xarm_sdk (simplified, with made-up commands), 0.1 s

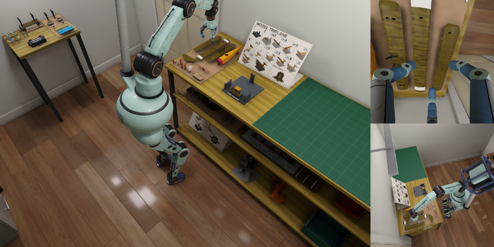R 577 312 911, 5 9 -99, 20 97 10, 75, tips 0 -45 147, 40 23 147, -39 23 147. Base. Camera -402 -1114 2016, 29 57 -77, 86 -50 -4
arm.set_servo_cartesian([576.8, 312.0, 911.4, 174.3, 1.9, 167.9])
arm.set_gripper_position(448)
arm.move_thumb(0.0, -45.1, 146.8)
arm.move_index(39.6, 23.0, 146.9)
arm.move_middle(-39.4, 22.6, 146.6)
base.move(0.0, 0.0, 0.0)

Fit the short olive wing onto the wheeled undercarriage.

arm.set_servo_cartesian([580.9, 335.3, 899.4, 177.4, 1.6, 176.5])
arm.set_gripper_position(452)
arm.move_index(40.0, 23.3, 146.2)
arm.move_middle(-40.0, 23.2, 147.2)
base.move(0.0, -0.1, 0.0)
